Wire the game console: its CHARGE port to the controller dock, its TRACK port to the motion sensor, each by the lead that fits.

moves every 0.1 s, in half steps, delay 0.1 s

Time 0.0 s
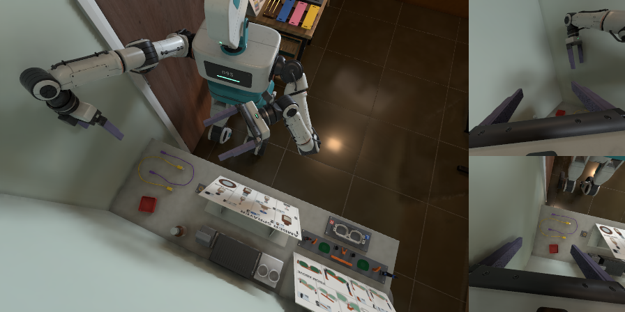C572 R379681335500600500594500466128e421648388 L476670320408507460461512592128e573731339

hold
R500494500e500494500 L500494500
R500482500e500482500 L500482500e500482500
R500466500e498468500 L500466500e500468500
R500454500e490460502 L500454500e499454496
R500448500e485458505 L500450500e497450495
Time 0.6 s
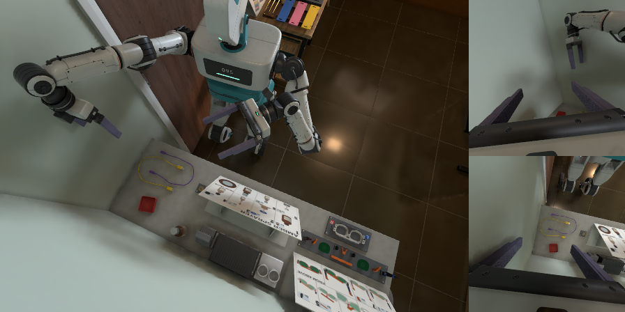C572 R380675335500600500594500466128e420644388 L476665320408507460461512592128e573727339

R500452500e489456504 L500452500e497452497
R500458500e498458500 L500458500e500458500
R500460500e502460500 L500460500e500460500
R500464500e505462497 L500464500e500462502
R500472500e519460494 L500474500e504472507
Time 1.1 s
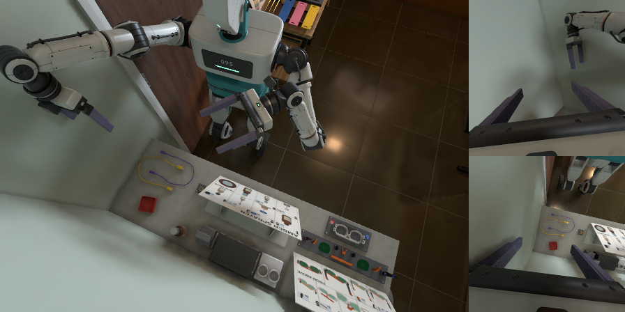C572 R379662335500600500594500466128e418631388 L476651320408507460461512592128e572713338

Re517476494 L500488500
hold
hold
hold
hold
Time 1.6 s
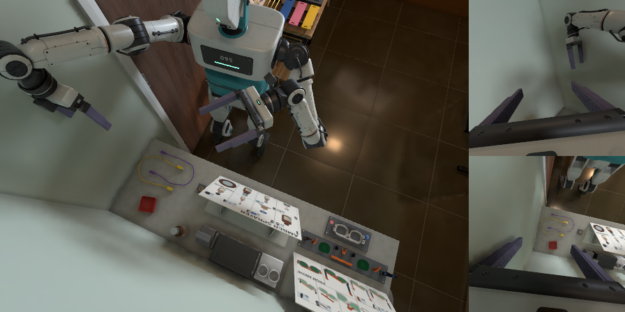C572 R379661335500600500594500466128e421628388 L476650320408507460461512592128e573711339

B500500501
L500500500 B500500506
B500500515
B500500525
R502500498 L504500499 B500500535
R502500498 B500500544
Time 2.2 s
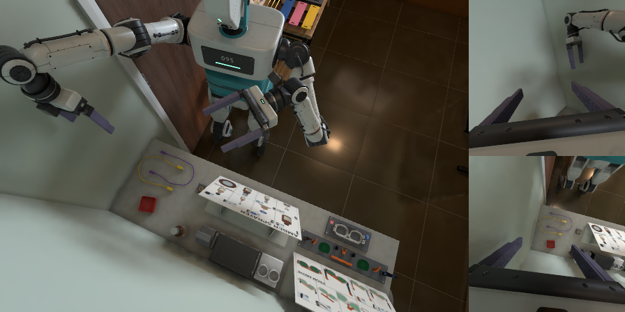C572 R385661329500600500596500471128e424628382 L482650319411507455456512589128e579711344

B500500552
R502498500 B500500560
R502498500 B500500566
R502500500 L502500500 B500500571
R502500500 B500500575
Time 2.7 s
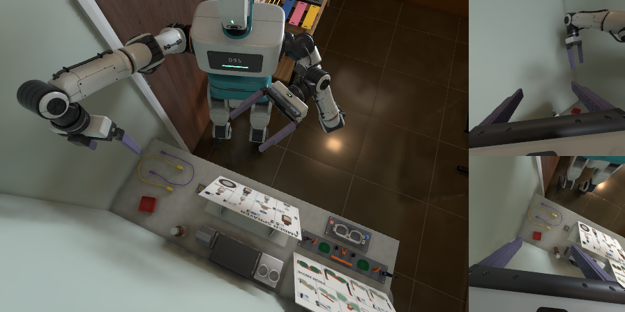C572 R412661306500600500600500493128e439628366 L509650318423507437438512578128e599711365

B500500578
B500500580
L500500502 B500500580
B500500579
B500500576
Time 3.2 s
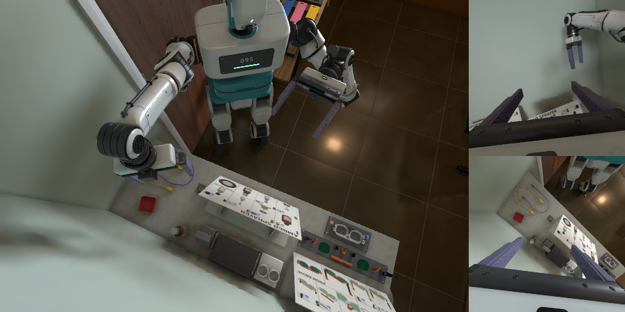C572 R455661285500600500597500522128e463628351 L544650326445507417418512556128e616711398

B500500572
B500500567
B500500562
B500500555
B500500546
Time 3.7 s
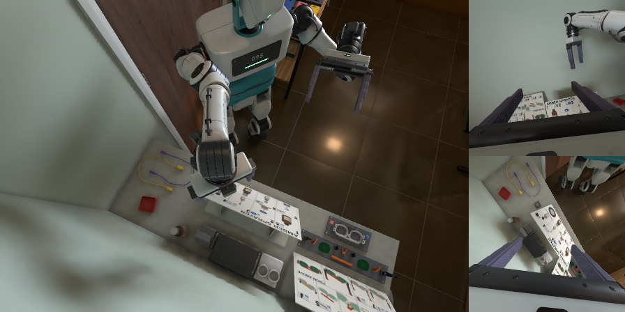C572 R496661279500600500588500547128e485628344 L571650341468507406406512533128e622711427

R498500498 L498500498 B500500537
B500500528
R498500498 B500500519
L500498498 B500500509
R498500498
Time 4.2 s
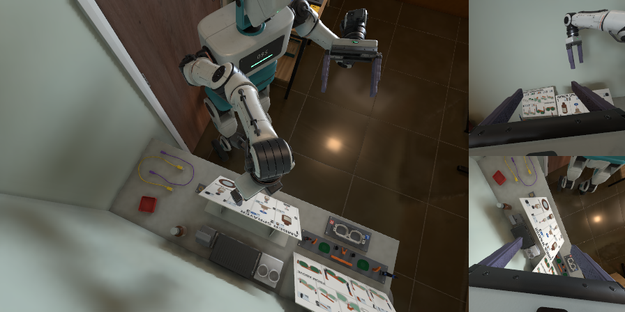C572 R513661279500600500583500556128e494628343 L582650349479507403403512522128e623711439

L498500498
hold
hold
hold
R500500498
R499498494498502498500
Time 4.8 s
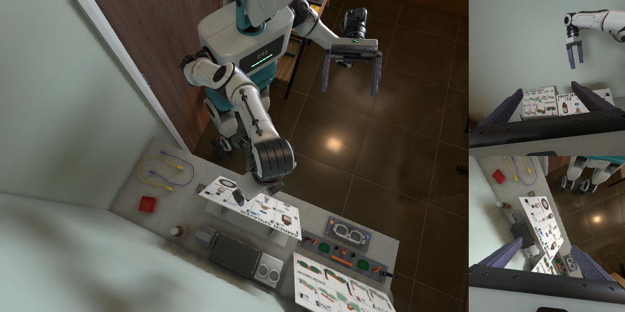C572 R513661279500600500583500556128e494628343 L581650349479507403403512522128e623711438

R496496489494506499500
R494490481491508498500
R492486473489510496500
R488484464485512495500e497502497
R485478458480514494500
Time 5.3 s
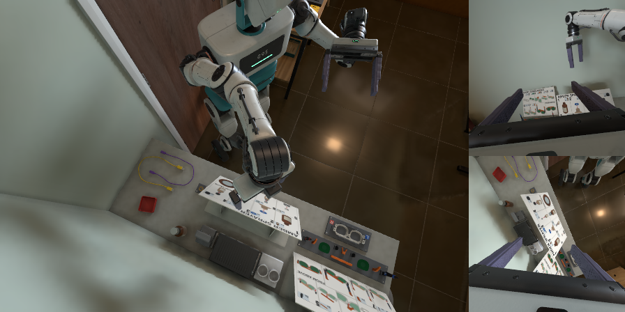C572 R511658274502600492586502550128e493628343 L581650349479507403403512522128e623711438

R484470452478518492500
R481462447476520493500e493500497
R476456444472520492500e500500498
R475448440468520493500e500496502
R473434438465522491500e494496501
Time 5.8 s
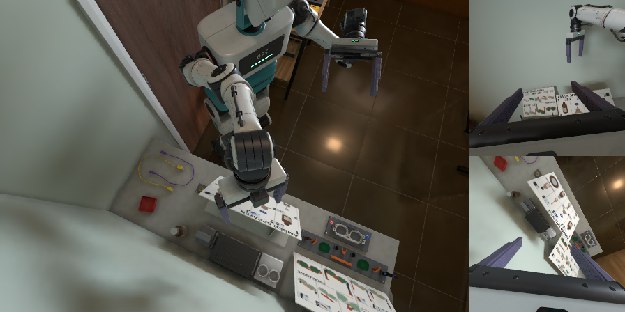C572 R505649260505595469594506534128e491627342 L581650349479507403403512522128e623711438

R471426439463522489500e496496501
R469418439461522488500e498496502
R468406443457522489500e500494502
R469396449455520491500e498496502
R472388457455518491500e498496502
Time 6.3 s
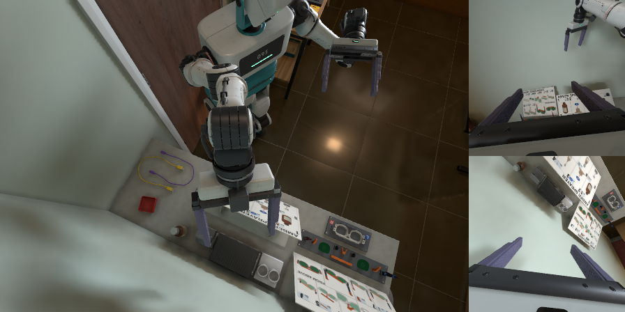C572 R496626245502577436599506511128e489626342 L581650349479507403403512522128e623711438

R476382464453516491500e500496502
R480376472453514490500e503500503
R486376481453512490500e502500502
R489376488454512487500e502502502
R495382495454510485500e507506494
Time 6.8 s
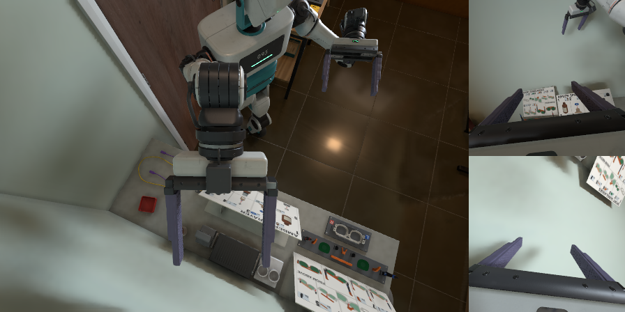C572 R491594238496544410600499495128e488624343 L581650349479507403403512522128e623711438

R500386500455508483500e507510494
R509394506457506482500e505510493
R515398513459502482500e505510493
R522406518462500484500e504510491
R529416522467496487500e504510491
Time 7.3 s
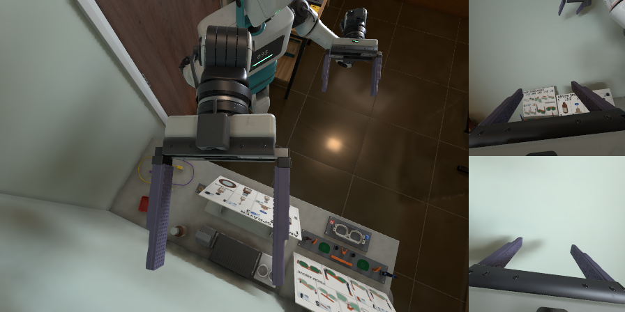C572 R492564239494507400598481493128e489626342 L581650349479507403403512522128e623711438

R536428523469494488500e504510491
R536436525471494490500e505510493
R536446525476492493500e503508493
R534454524480492494500e503508493
R530466518483492495500e504506491
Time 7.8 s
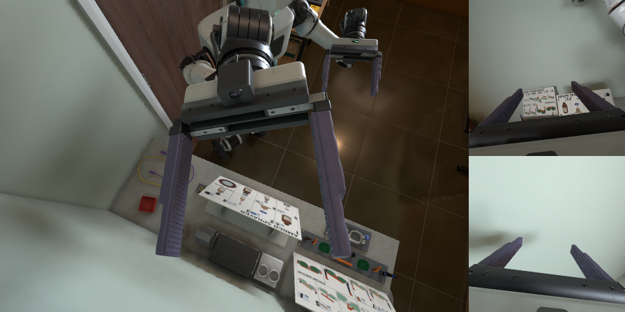C572 R502547246499482402596472504128e489628340 L581650349479507403403512522128e623711438

R525476513487494499500e501506496
R519482510491496498500e500502498
R510488508
R505496505498498500500
hold
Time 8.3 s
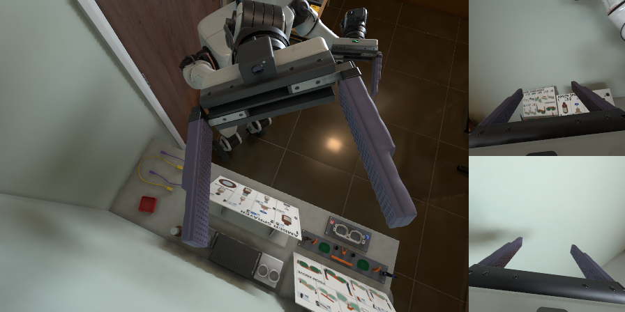C572 R507542249502474404595471510128e490628340 L581650349479507403403512522128e623711438

R500500498
hold
hold
R494498501498500498500
R482488500493504497500
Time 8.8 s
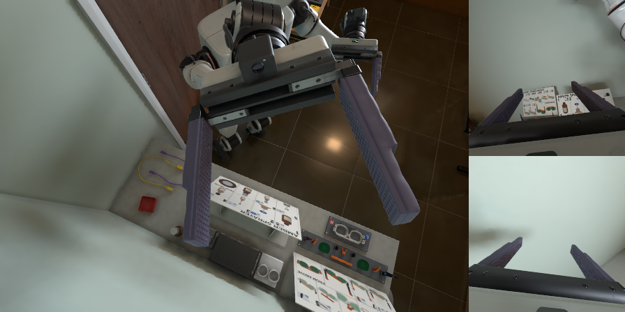C572 R507541249503473404595471511128e490628340 L581650349479507403403512522128e623711439

R463474500487508495500
R442456506480510492500e475508481
R425444514472512492500e466512473
R413434523464514493500e460518467
R414428539456514497500e455524462
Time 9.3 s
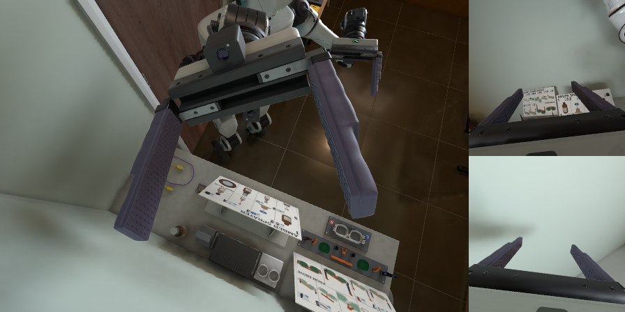C572 R493531252493456411594468508128e483631334 L581650349479507403403512522128e623711438

R424424557449514501500e447528460
R445430571444512508500e438534458
R479444582443508518500e430538458
R520468586443504528500e424544461
R564498582448498542500e417548466
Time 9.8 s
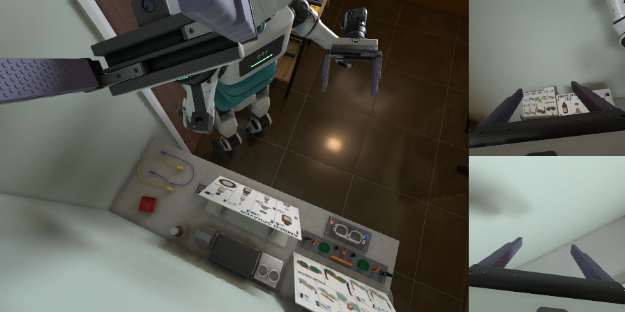C572 R479514268489422439597478511128e469638326 L581650349479507403403512522128e623711438

R607538569454490555500e412552472
R641588550465482565500e404554481
R662644523476478572500e404556490
R667700499490474580500
R658752485506470585500
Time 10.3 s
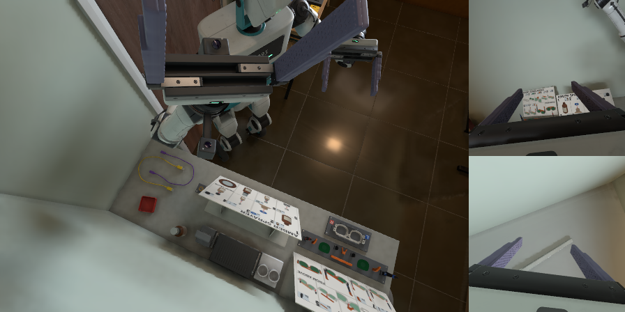C572 R514536282547416473588542523128e440655320 L581650349479507403403512522128e623711438

R631794481522468583500e405550516
R594824482533468581500e411550523
R556838492545468578500
R517830515552470573500
R486810538555474566500
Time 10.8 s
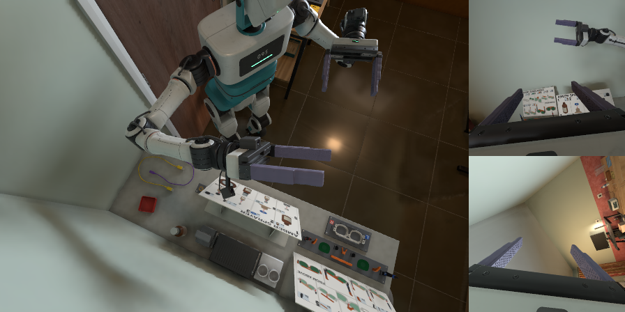C572 R540619279595478480530572562128e416668328 L581650349479507403403512522128e623711439

R461778557555478558500
R447738570553480550500
R442696576549484541500
R446656575544486534500
R453616567534488527500
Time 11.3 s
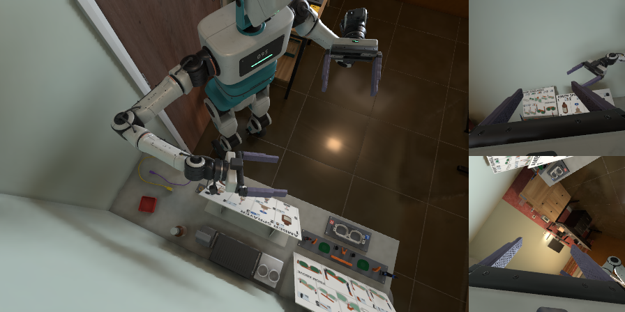C572 R530681294597524498492540591128e403674338 L581650349479507403403512522128e623711439

R464580553526492519500
R476548534517494513500
R489520517
hold
R502500500500500500500
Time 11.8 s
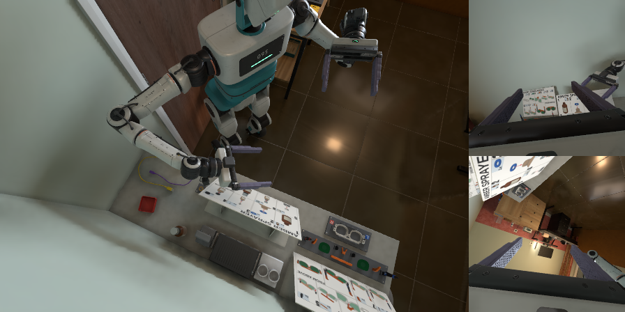C572 R522701307592537511482517597128e398675343 L581650349479507403403512522128e623711439

hold
hold
B503500500
B511500500
B521500499
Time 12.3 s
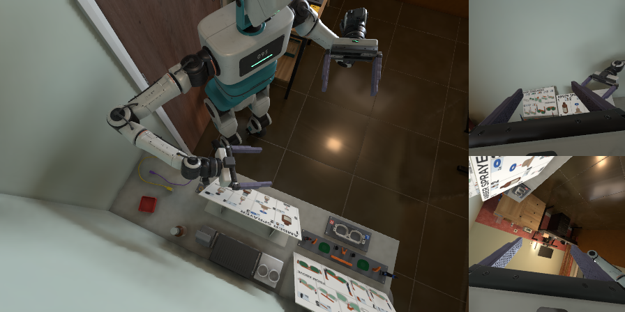C572 R522701306592537511482517597128e400675341 L582650349479507403403512522128e624711437

B532500499
B542500499
B550500499
B557500499
B562500499
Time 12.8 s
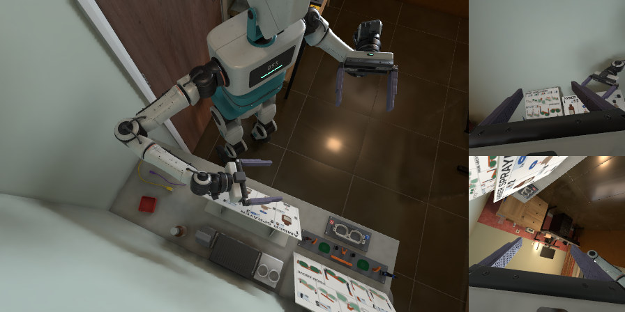C572 R532701291592537510482517597128e409675327 L592650333479507403403512522128e633711422

B565500499
B566500498
B566500498
B564500499
B560500499
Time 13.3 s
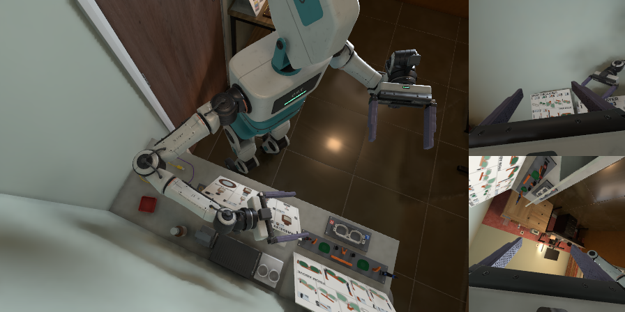C572 R553701258592537510483517597128e432675293 L613650300478507403403512523128e657711387

B555500499
B548500499
B540500499
B531500499
B521500499
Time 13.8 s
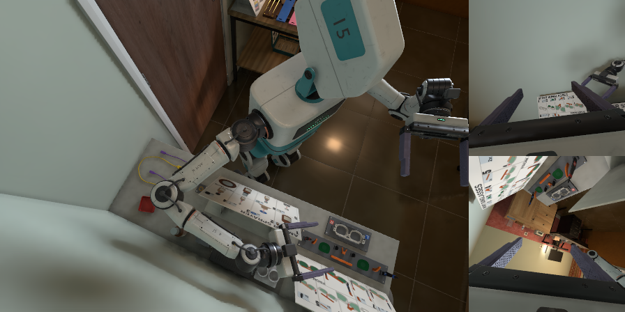C572 R568701236592537510483517597128e445675273 L628650278477507403403512523128e671711366

B510500500
B502500496
B499500487
B499500474
R498502498 B500500462
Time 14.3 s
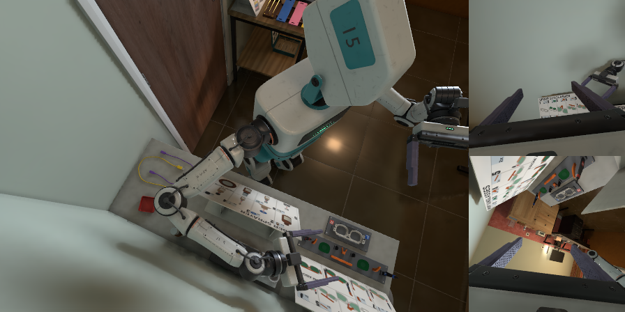C572 R566701233593537507486517597128e443675275 L627650273475507403404512526128e672711359

L497500497 B501500451
R498500500 B501500442
R498500500 B500500434
B500500428
B500500425
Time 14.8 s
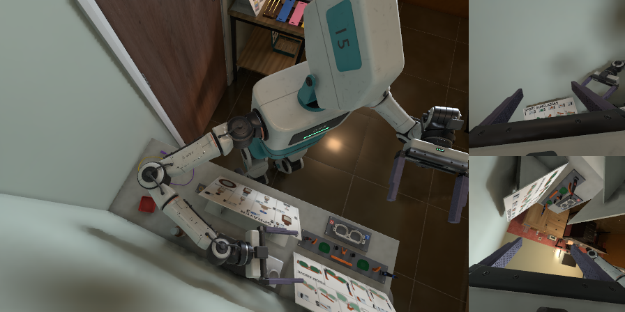C572 R541701232592537490504517598128e429675295 L609650260458507410410512543128e669711338

B500500424
R500500500 B500500425
B500500427
B500500432
B500500439
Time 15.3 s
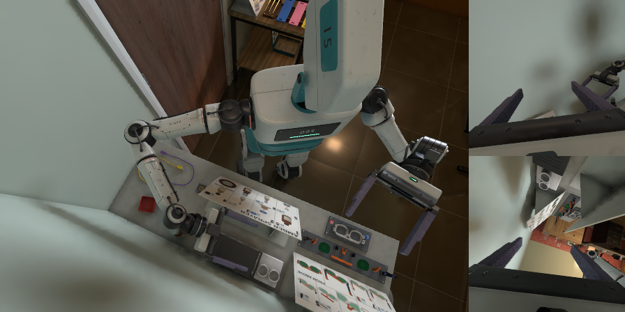C572 R504701240586537464532517593128e415675332 L577650248434507425426512566128e657711305

B500500448
R502500500 B500500458
B500500469
L502500500 B500500481
R502500500 B500500492
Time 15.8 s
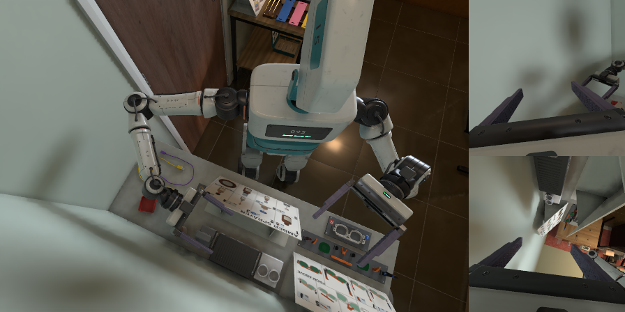C572 R482701250578537449548517586128e411675357 L555650245421507439440512579128e644711287

R503500497 L504500499
hold
hold
hold
R470516511506500511460
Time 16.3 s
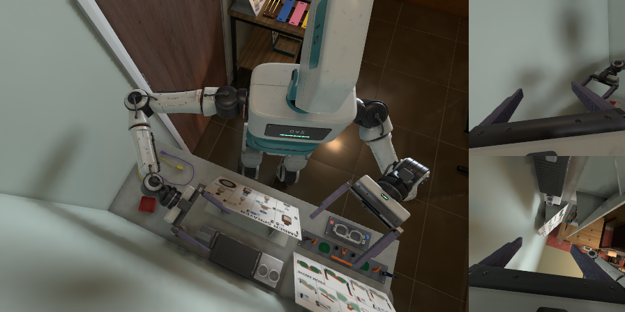C572 R481701251577537448549517585128e411675358 L554650244420507440441512580128e643711286

R437534523513500522460
R412546531518500527460
R404554537521500530500
R400556540522500534500
R400558541520502535460
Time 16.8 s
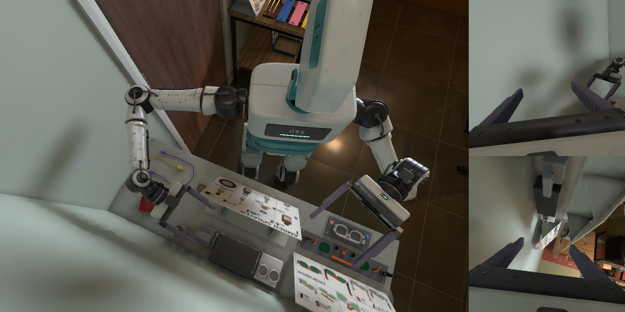C572 R465710257569556454546515587109e411675363 L554650244420507440441512580128e643711286

R403560545519502533460
R406560548521500530463
R409560552520500528500
R412562555518500529500
R414562557516500529500
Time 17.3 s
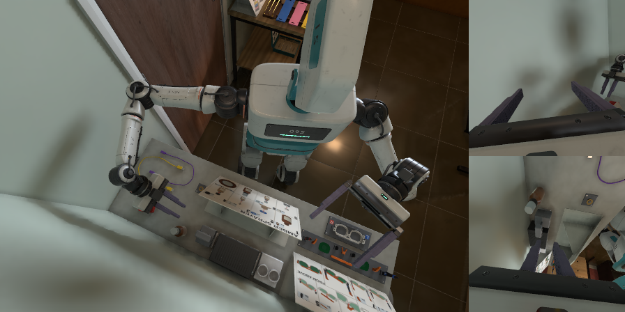C572 R439726271549581467543511590032e412675368 L554650244420507440441512580128e643711286

R416562559516500527500
R417562561518500525500e501502522
R421564562515500523500e503504522
R423564563515500523500e503500524
R426564567515500521500e503498524
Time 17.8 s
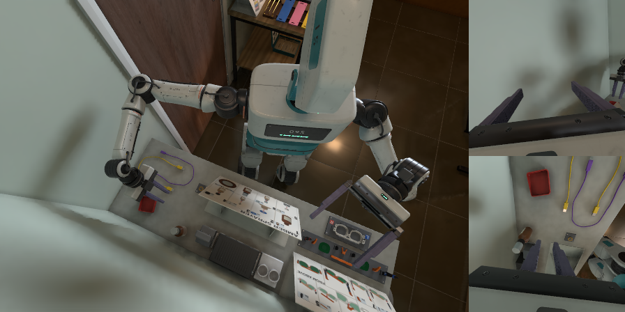C572 R415745289526595482541506591032e413674376 L554650244420507440441512580128e643711285

R431564568512500520500
R432564567510500520500
R435566571512502520500
R438566572512502518500
R440566572510500516500
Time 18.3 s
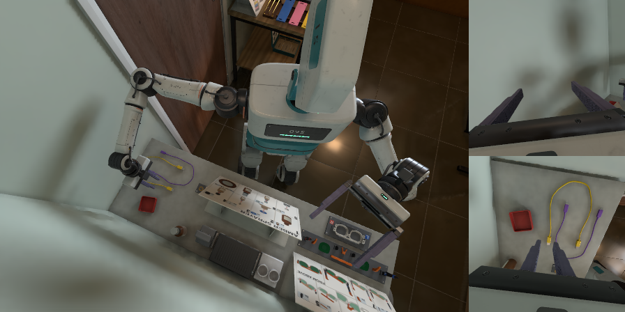C572 R398761307510599492541503591032e414673380 L554650244420507440441512580128e643711286

R441564570510500516500
R451554559509500512500
R464540544506500511500e501502506
R481520525
hold
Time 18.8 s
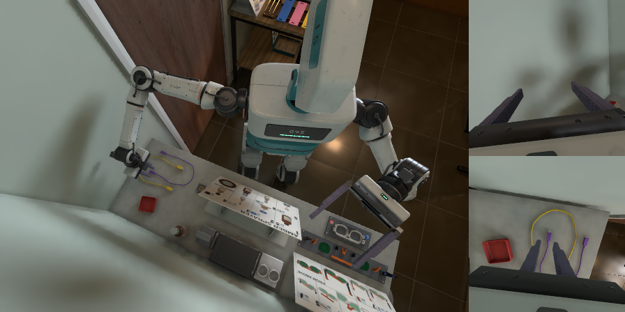C572 R384777325497600501541500591032e415672383 L554650244420507440441512580128e643711285

R500500500
hold
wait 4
R500500498
hold
hold
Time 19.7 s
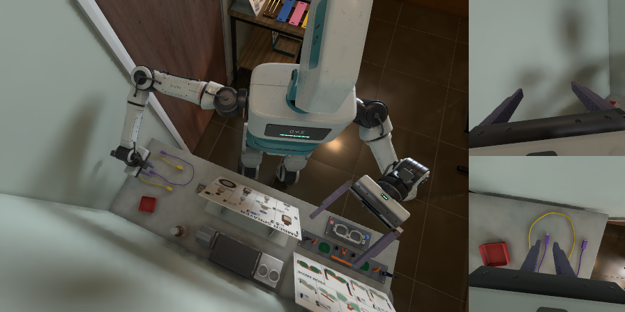C572 R384777325497600501541500591032e415672383 L554650244420507440441512580128e643711285

hold
R500526500
R500552500500498500500
R500552500
R500536500
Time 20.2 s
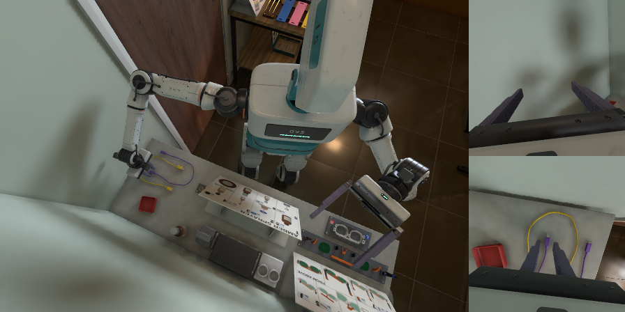C572 R384785325497600501540500592032e414674378 L554650244420507440441512580128e643711285

R500518500
hold
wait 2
R500500500500500500468
hold
hold
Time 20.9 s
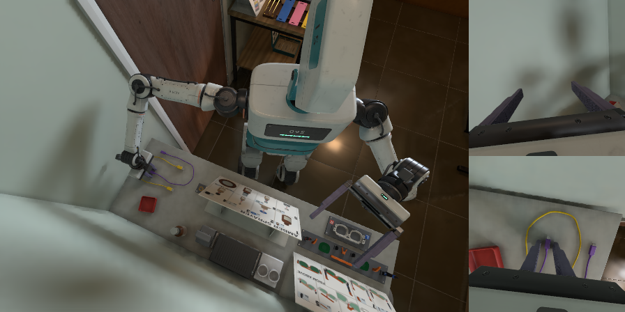C572 R384788325497600501540500592030e413674377 L554650244420507440441512580128e643711285

hold
hold
hold
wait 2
R503468497500498500500
R512438491500494500500
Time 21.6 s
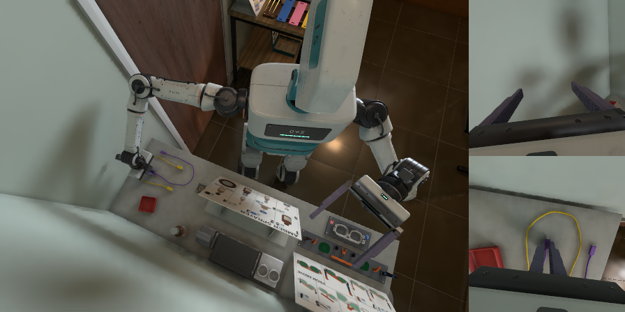C572 R384788325497600501540500592012e413674377 L554650244420507440441512580128e643711286

R537436470500480500500
R562454446500466500500
R576468433502458500500
R582478432502456500500
R584480431500456498500
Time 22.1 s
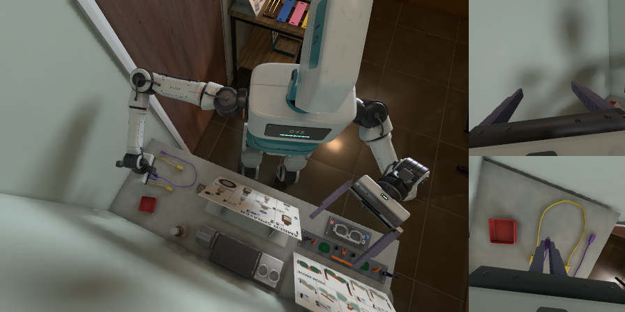C572 R398773312496600501514500599012e413673377 L554650244421507440441512580128e643711286

R584480431500456498500
R584480431500456498500
R586482431500456500500
R586482431500456500500
R584482433500456500500
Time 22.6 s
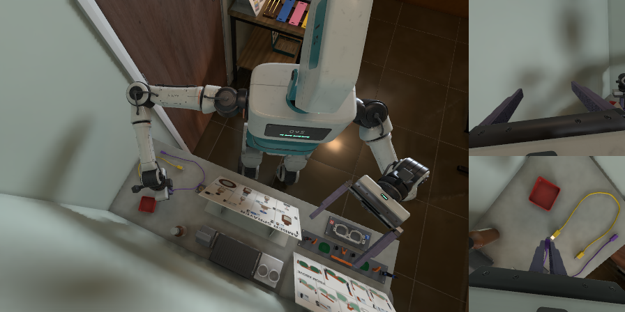C572 R420768293496600499472499596012e411677361 L554650244421507440441512580128e643711285

R586482433500458498500e502510424
R586482435500458498500e507504419
R589484438500458498500
R592488444500460498500
R595490447500460500500
